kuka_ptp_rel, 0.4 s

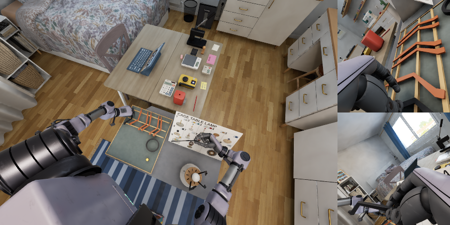R joints 17 -4 66 82 -95 -19, 405 19 288, -68 71 -18, 70 70 13, 0, tips 15 39 124, 21 53 125, 5 53 125, -12 43 56, -28 40 51. L joints -20 41 64 117 -30 -111, 266 523 55, 22 13 -97, -84 54 -12, 5, tips 15 -32 124, 22 -61 126, 5 -43 74, -11 -40 66, -27 -38 60. Torso joints 639. Base. Head 44 67. Camera 202 40 1008, 28 27 -92, 69 -72 0

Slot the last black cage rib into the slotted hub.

L: PTP_REL {A1 7.41, A2 -2.43, A3 -13.60, A4 4.49, A5 -6.19, A6 -11.35}
